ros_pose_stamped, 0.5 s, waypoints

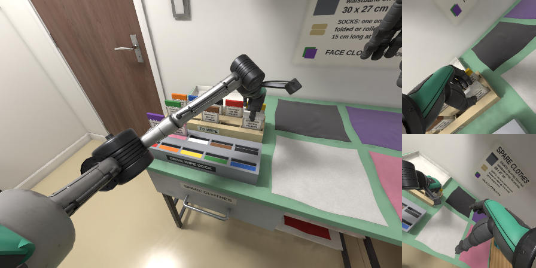R 511 -145 1129, 0 0 -100, 100 0 0, 96, tips 15 -12 123, 21 106 124, 4 106 125, -13 107 122, -28 104 102. L 670 33 901, 8 0 -100, -98 17 -8, 31, tips 15 -24 124, 21 -70 126, 4 -70 125, -12 -70 121, -28 -72 109. Base. Head 20 30. Camera 176 31 1230, 69 30 -66, 33 -94 -7
right_pose: {position: {x: 0.5113, y: -0.1451, z: 1.1294}, orientation: {x: -0.707, y: -0.707, z: 0.000, w: 0.000}}
right_gripper: {position: 0.0960}
right_thumb: {thumb_x: 0.0149, thumb_y: -0.0120, thumb_z: 0.1231}
right_index: {index_x: 0.0211, index_y: 0.1056, index_z: 0.1242}
right_middle: {middle_x: 0.0039, middle_y: 0.1063, middle_z: 0.1253}
right_ring: {ring_x: -0.0126, ring_y: 0.1067, ring_z: 0.1216}
right_little: {little_x: -0.0282, little_y: 0.1043, little_z: 0.1022}
left_pose: {position: {x: 0.6704, y: 0.0330, z: 0.9005}, orientation: {x: -0.644, y: 0.764, z: -0.025, w: 0.033}}
left_gripper: {position: 0.0309}
left_thumb: {thumb_x: 0.0150, thumb_y: -0.0239, thumb_z: 0.1242}
left_index: {index_x: 0.0209, index_y: -0.0700, index_z: 0.1257}
left_middle: {middle_x: 0.0038, middle_y: -0.0695, middle_z: 0.1254}
left_ring: {ring_x: -0.0122, ring_y: -0.0704, ring_z: 0.1215}
left_little: {little_x: -0.0279, little_y: -0.0722, little_z: 0.1092}
base: {forward: 0.0000, left: 0.0000, turn_left: 0.000}
head: {pan: 0.349, tilt: 0.523}

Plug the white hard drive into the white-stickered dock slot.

right_pose: {position: {x: 0.5111, y: -0.1450, z: 1.1294}, orientation: {x: -0.707, y: -0.707, z: 0.000, w: 0.000}}
left_pose: {position: {x: 0.6706, y: 0.0330, z: 0.9001}, orientation: {x: -0.644, y: 0.764, z: -0.025, w: 0.032}}
left_gripper: {position: 0.0125}
left_thumb: {thumb_x: 0.0151, thumb_y: -0.0311, thumb_z: 0.1242}
left_index: {index_x: 0.0209, index_y: -0.0579, index_z: 0.1257}
left_middle: {middle_x: 0.0039, middle_y: -0.0595, middle_z: 0.1254}
left_ring: {ring_x: -0.0121, ring_y: -0.0608, ring_z: 0.1215}
left_little: {little_x: -0.0279, little_y: -0.0622, little_z: 0.1092}
base: {forward: -0.0001, left: -0.0001, turn_left: 0.000}
